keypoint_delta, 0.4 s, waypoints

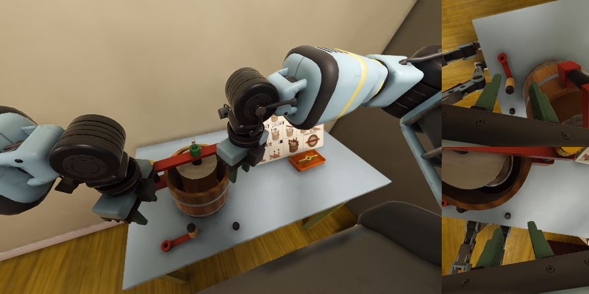R 48 317 225, 1 100 1, 75 -1 66, 39. L -177 353 145, -1 100 0, 10 0 100, 44. Base. Head -18 45. Camera 548, 0 71 71, 100 0 0

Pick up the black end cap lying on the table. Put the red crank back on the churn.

R502533474542499481454499521 L504543480449501481549501515 B500500500
